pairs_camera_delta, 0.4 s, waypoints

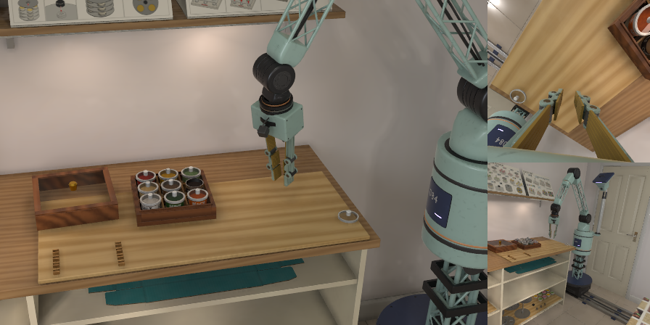R 110 33 1954, 10 77 63, -75 -35 56, 32. Camera 1066, 2 -88 -47

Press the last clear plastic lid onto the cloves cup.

position x=+144 y=+40 z=-30 rotation rx=-3.1 ry=+4.3 rz=+2.3
